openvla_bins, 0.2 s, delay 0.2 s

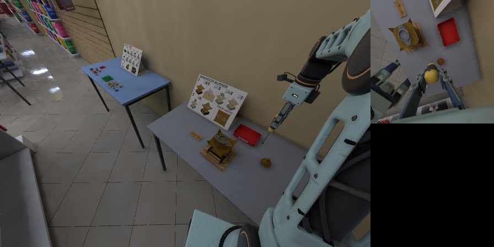R 408 -9 568, 1 70 71, 77 -46 45, 31. Base. Camera 750, 0 -70 -72

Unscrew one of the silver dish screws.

89 116 139 129 126 126 39 128 128 128
